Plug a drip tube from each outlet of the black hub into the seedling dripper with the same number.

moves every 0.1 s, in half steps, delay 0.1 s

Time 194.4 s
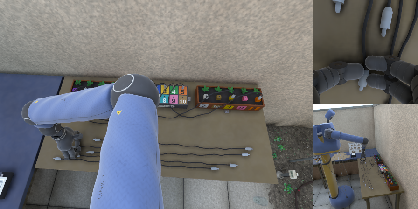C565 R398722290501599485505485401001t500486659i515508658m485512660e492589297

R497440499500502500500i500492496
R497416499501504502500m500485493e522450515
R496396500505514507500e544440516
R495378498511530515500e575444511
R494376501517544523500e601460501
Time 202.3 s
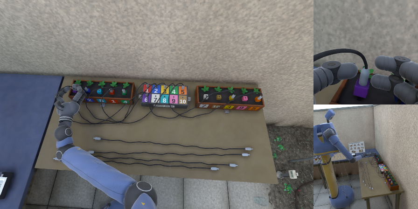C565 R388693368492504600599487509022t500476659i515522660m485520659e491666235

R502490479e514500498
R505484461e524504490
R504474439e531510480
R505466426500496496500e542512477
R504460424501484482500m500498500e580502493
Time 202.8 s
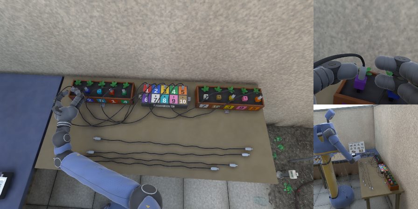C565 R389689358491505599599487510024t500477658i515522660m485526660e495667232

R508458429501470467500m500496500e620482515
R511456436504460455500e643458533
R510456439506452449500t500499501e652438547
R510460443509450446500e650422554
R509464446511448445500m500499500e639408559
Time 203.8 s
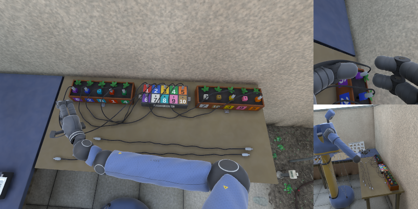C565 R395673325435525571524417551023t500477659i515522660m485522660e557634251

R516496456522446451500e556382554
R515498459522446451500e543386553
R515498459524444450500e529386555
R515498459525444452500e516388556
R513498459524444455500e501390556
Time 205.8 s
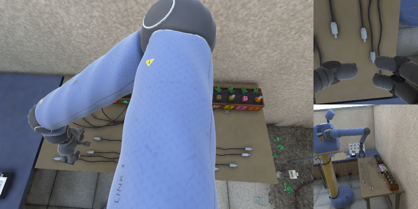C565 R411696286485599498486496401023t500477658i515522660m485522660e513547303

R507568495507464475500e430566500
R504540498504480485500e444524501
R499512498e474504501
hold
hold
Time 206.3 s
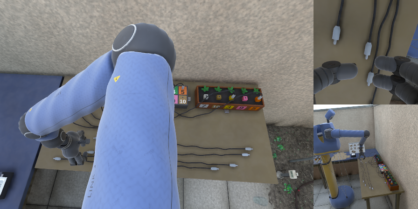C565 R413707286500600500509500400023t500477658i515522660m485522660e499559304

R513518499495502498500
R525540498488502499500
R531554497487502499500
R529556496488502499500e530558489
R518548496493502499500e528568485
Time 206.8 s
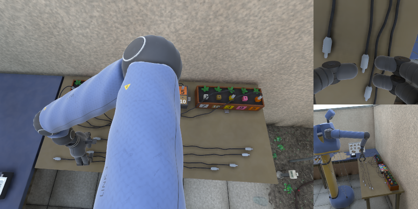C565 R419716285501600492507492401023t500477658i515522660m485522660e503565303

R507538497e519554487
R501526497500500500500
R499518498
R498508496
hold
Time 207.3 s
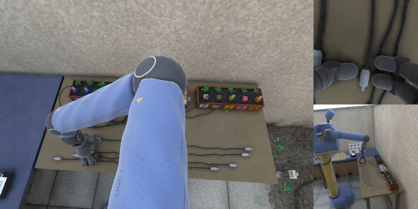C565 R420725285501599489507489401022t500477658i515522660m485521660e506576300

Rt500500501
Ri500499500
Rt500504501i500496500m500496500
Rt500505500i500495500m500495500
Ri500495500m500495500
Rt500503500i500495500m500495500
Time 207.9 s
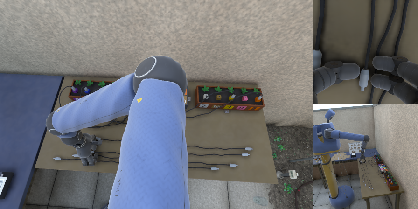C565 R421725285501599489507489401015t500481658i515518660m485518660e507577300

Rt500503500i500495500m500495500
R498502501t500503500
Rt500500499i500499499m500499499
Rt500505497i500495498m500495498
Rt500510494i500491496m500490496
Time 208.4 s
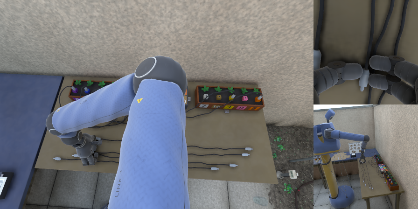C565 R421725285501599489507489401008t500484658i515514659m485515659e507577300

Rt500513493i500489495m500488495
Rt500511494
Rt500509495i500494498m500491497
Rt500507496i500497499m500492498
Rt500505498i500498500m500494499
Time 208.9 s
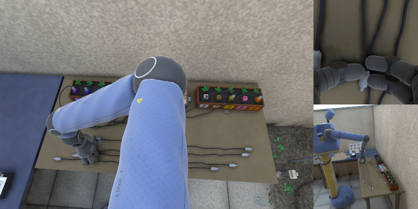C565 R421725285501599489507489401002t500487658i515509658m485513659e507577300

Rt500503498i500499500m500495499
R497498499t500504498m500494499
R497490499t500509495i500495497m500491496
R497478499t500514492i500491495m500487494
R499462498i500490495m500487494
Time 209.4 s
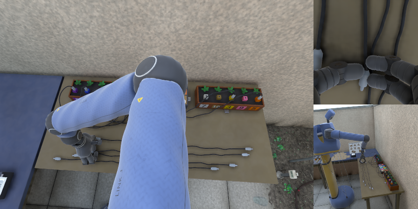C565 R420723285501599489507489401002t500486658i515509659m485513660e507576300

R501448497t500514491m500486493
R506430499497506503500t500514491
R513418501495514509500i500492495e568446501
R525422498490522517500e597444492
R530430498487530525500e632462477
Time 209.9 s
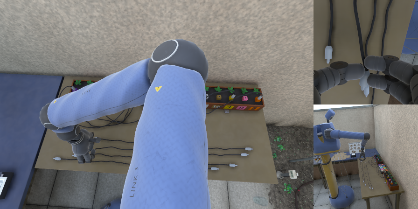C565 R423706285495599488500488401000t500487658i515507658m485513660e516566301

R536440502483534527500
R540448502480538529500
R542456506478540529500
R546466510476540530500
R550472520473544529500
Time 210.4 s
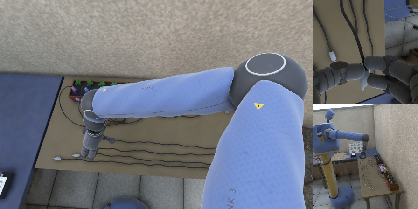C565 R433691286465591479473468409000t500487658i515507658m485513660e554563290

R554478524470548531500e634536406
R557484530467552534500e627544396
R559488531463556536500e617556388
R559492531461556535500e601556388
R558494533459558536500e585558390
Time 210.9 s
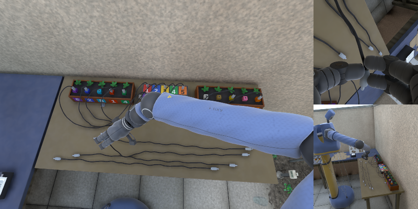C565 R447685293430569479451433443000t500487658i515507658m485513660e588573265

R556496532457558536500
R554500533456556535500
R551502532456554535500
R550502530456554535500
R550502528458554534500
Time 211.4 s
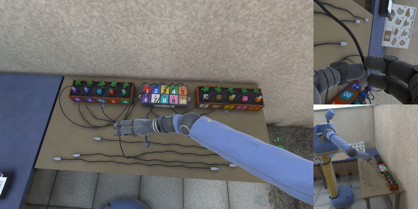C565 R461683304407538499462407501000t500487659i515506658m485513660e606588238

R548504529459552536500e522554416
R546504530459550536500e515552424
R544504531461550535500e511552425
R543504533461552535500e505554428
R545502537460554539500e499556433
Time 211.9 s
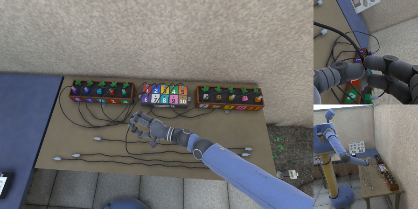C565 R474683313407514533503412547000t500487658i515506658m485513660e612601216

R547502538461556541500e494556437
R547504543461558541500
R546502550464558542500
R545502559467560543500
R542504567469562544500
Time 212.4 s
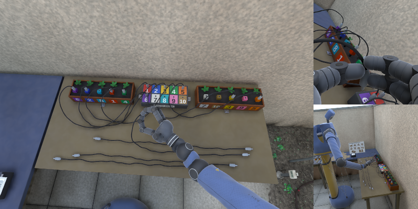C565 R488682328430502572559444559000t500487658i515506658m485513660e610615201

R538508582475562544500e444582492
R534510597479564542500e426592511
R528518603484554533500e418586523
R525530601490538522500e421570535
R519542577494522511500e438550532
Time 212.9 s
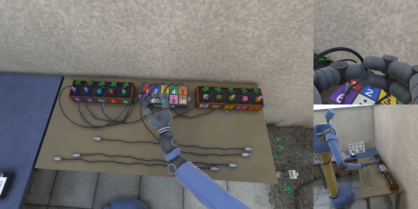C565 R499685354473501596595482527000t500487659i515506658m485513660e595635201

R509554544e452538521
R504554518e465528511
R500544504e475520507
R497526499500502500500e484514503
R497510499
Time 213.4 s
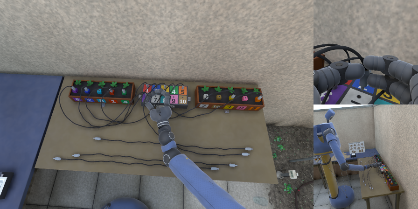C565 R501698363479502598597486521000t500487659i515506658m485513660e583644206

hold
hold
hold
hold
hold
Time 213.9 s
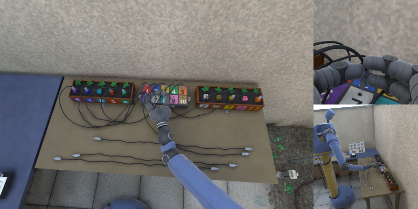C565 R501699363479502598597486521000t500487659i515506658m485513660e582645206

hold
hold
hold
hold
hold
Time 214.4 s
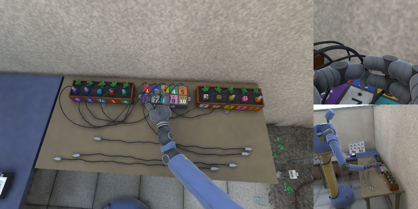C565 R501699363479502598597486521000t500487659i515506657m485513660e582645206

R497506499495500502500
R496514502488500503500
R497512503490500502500
R497508503496500502500
R497506503
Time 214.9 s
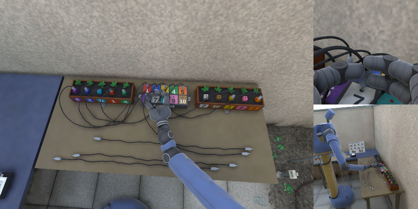C565 R501701364479507598597489522000t500487659i515506657m485513660e583645207

R497504503
R497504499
R497504497
R497506497
R497508497
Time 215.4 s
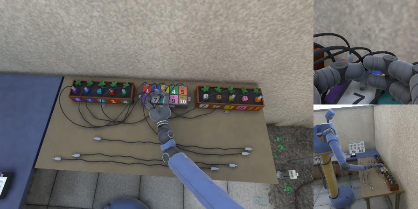C565 R501703365479507598597489521000t500487659i515506657m485513660e581646207

hold
hold
R498514496
R498522496
R498526496
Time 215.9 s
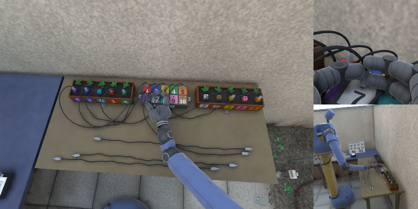C565 R501704365479507598597489522000t500487658i515506658m485513660e581646207

R499530494
R499528494
hold
hold
R499514498t500512492i500495497m500487494e498502505
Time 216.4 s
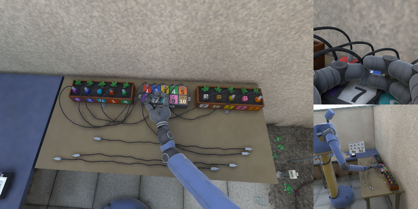C565 R501706365479507598597489522000t500487658i515505657m485513660e580647207

R499508498t500504496i500503500m500495497e500498504
R499504498t500494499i500513502m500505499
R499502498t500490500i500515502m500509500
R498498496t500490501i500515503m500509501
R497492497t500492502i500507502m500508502
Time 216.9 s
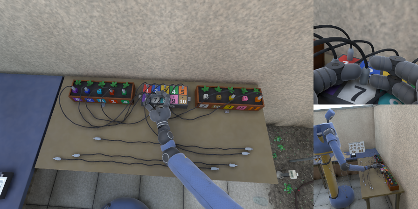C565 R501706365479508598597489522015t500480658i515518659m485518659e580647207

R497492497t500494501i500502501m500505501
R498492495t500496501m500504501
R503490481m500502500
R507484462
R510468443t500501500m500499500e540478467
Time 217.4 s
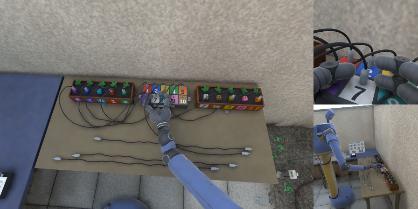C565 R502704362479508598597489521027t500473659i515522660m485525660e582646206

R513454431499500498500t500503500e556464462
R517436418496494491500m500497500e577438457
R518418411494488481500t500502500e595414452
R520410412490484476500e598398450
R520412417488482473500t500501500e594386456
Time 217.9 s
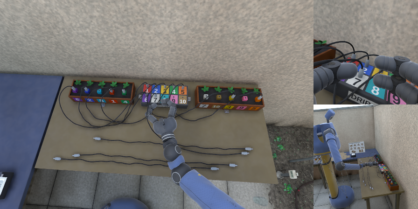C565 R506688341475514596594481527023t500476659i515522660m485522660e599632195

R540426428487480471500t500501499e586384447
R564446437484480470500e577388431
R582464444484480470500e568386431
R589476450484478468500e562372453
R594484456481476467500e557356475
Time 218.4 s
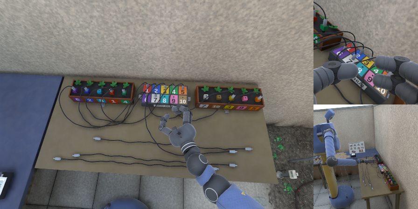C565 R522674322467535588580461546022t500478658i515522660m485522660e621602179

R602488458480476465500e547352484
R602490459478476466500
R600494460476478465500
R599496463477478467500
R597496466477478468500
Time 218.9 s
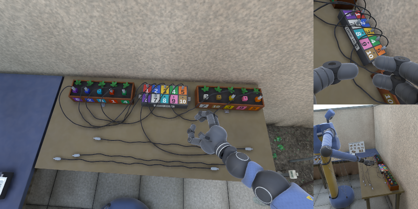C565 R549673311466562571553450568022t500477658i515522660m485522660e633566173

R593496468476480469500
R593498468476480469500
R593502468474480470500
R596502469475480472500
R599504467473482473500
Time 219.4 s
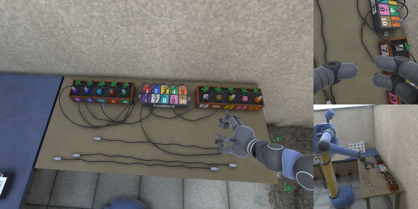C565 R575674301475583550524456586022t500477658i515522660m485522660e635550170

R601508466471482473500
R605516465469482474500
R608522463470482476500
R610536462469484479500
R605554465470486481500
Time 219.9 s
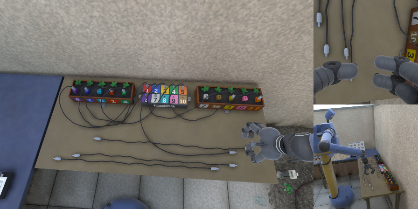C565 R604679291489596524500476597022t500477658i515522660m485522660e635552172

R583578475472488482500
R553596486476490484500
R530598493480492489500
R516586497488494492500e478574545
R506554499493498494500e486542528
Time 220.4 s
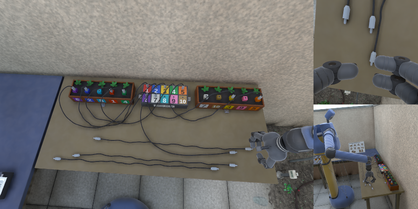C565 R622702286498600502489498599022t500477658i515522660m485522660e631573183

R499520498
R497502499
hold
hold
hold
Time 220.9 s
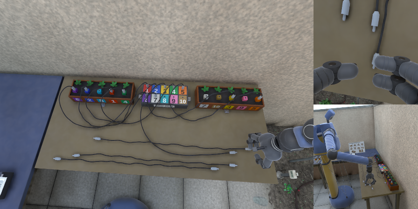C565 R622707286500600500488500599022t500477658i515522660m485522660e629578186

hold
R485498500500498500500
R468498501500496500500
R453498503502496499500
R444500503502496499500
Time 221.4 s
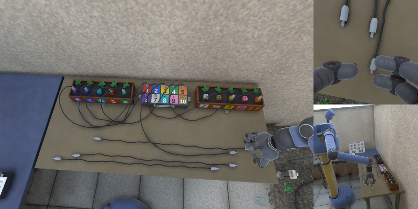C565 R618707286500600500487500599022t500477658i515522660m485522660e629579187

R443500503
R449500503
R470498500
R488498499
hold
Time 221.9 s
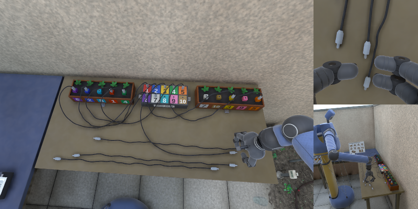C565 R606707287501600500485500599022t500477658i515522660m485522660e628582188

hold
R483516496503500501500
R468536497505502502500
R463550495507502501500
R467552495
R478546494504500500500
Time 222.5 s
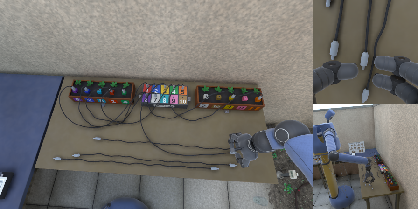C565 R601715287499600503486497599022t500477658i515522660m485522660e627586188

R490536498
R497524497
R497514499
R499506498
hold
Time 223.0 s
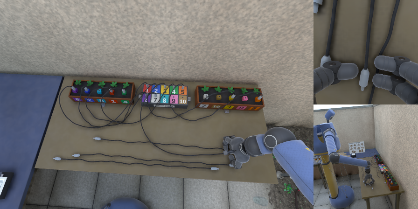C565 R598724287499600505486495599021t500477658i515522660m485522660e625591188

R498500496
hold
hold
Rt500503500i500496500m500496500
Rt500504500i500495500m500495500
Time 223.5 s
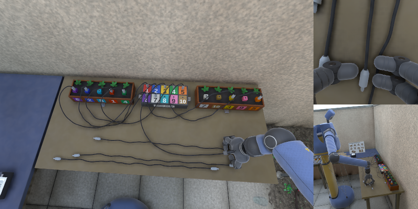C565 R598724287499600506486494599021t500477658i515521660m485521660e625591188

hold
Rt500503500i500495500m500495500
Rt500503500i500495500m500495500
hold
Rt500503500
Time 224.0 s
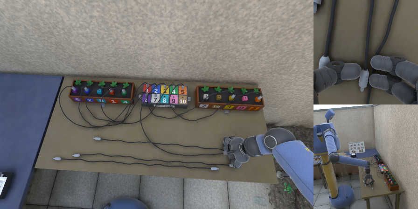C565 R598724287499600506486494599010t500482658i515516660m485515660e625591188

Rt500500499i500499500m500499500
Rt500505497i500495498m500495498
Rt500510494i500491496m500491496
Rt500513493i500489495m500489495
hold
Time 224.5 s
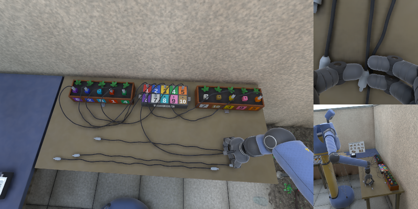C565 R598725287499600505486495599004t500485657i515511658m485513659e625591188

Rt500510494i500495498m500490496
Rt500507496i500498500m500492498
Rt500504498i500501501m500495499
Rt500502499i500502501m500497500
Rt500502499i500502501
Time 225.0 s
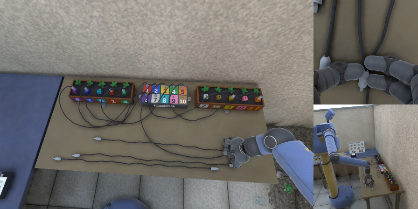C565 R598725287499600505486495599001t500486658i515508658m485512659e625591188

Rt500502499m500497500
hold
hold
R499490498t500507496i500497499m500494498
R499480498t500511493i500493497m500490496
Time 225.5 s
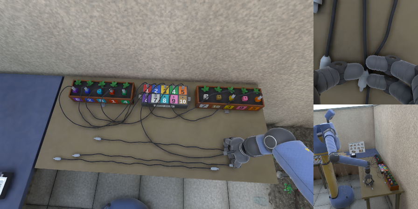C565 R598724287499600505486495599003t500486659i515509659m485512659e625591188

R497466499t500512492i500492496m500489495
R497454499t500509495i500496498m500492497
R496436500503502501500t500507496i500498499
R493418499504506500500
R492402497514516502500t500508495
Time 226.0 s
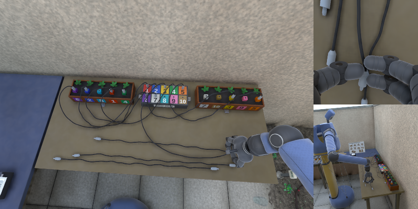C565 R598714287499600506487494599001t500486659i515507658m485512660e627585186

R488396497527528506500t500510494i500496498m500491496
R485402496532532508500t500511493i500495497m500489495
R484416498533532510500t500513492i500494497m500488495
R484430503531530510500t500514491i500493496m500487494
R482436508530530513500t500515490i500492495m500486493
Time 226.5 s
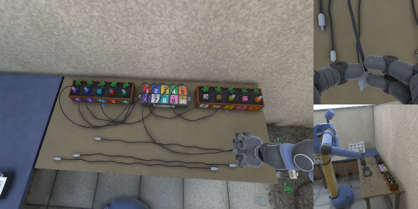C565 R595689287499596528511472595000t500487659i515506658m485512660e634557173

R477444517531530515500t500515490m500485493
R474452525533530516500
R471460533534530518500
R469470538535530520500
R467480545535528520500
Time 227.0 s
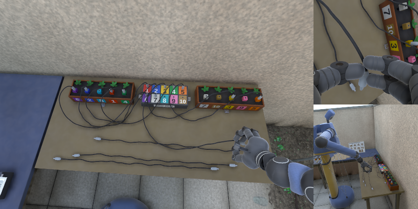C565 R589674293499584554541451577000t500487659i515505658m485512660e635540167

R468486547536528521500
R468492547534526522500
R470498546534524522500
R471502548533522525500
R472502551534522527500
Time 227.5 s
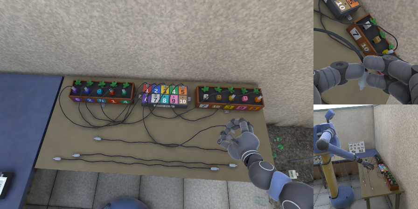C565 R581670307500564577568444547000t500487659i515505658m485512660e635549169

R473502558537522530500
R471504563540522532500
R473506573542522536500e471636524
R475508583543520538500e461642535
R479510592541516539500e450646540
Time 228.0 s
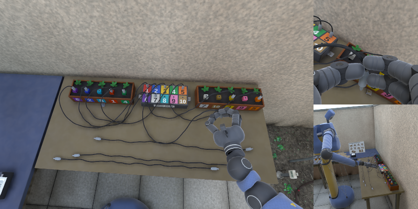C565 R574670325502536593590458515000t500487659i515505658m485512660e631578173

R484514599540512537500e440646542
R490522601533510529500e434634549
R491532598521506519500e436612552
R493544573511504510500e445584544
R495552539
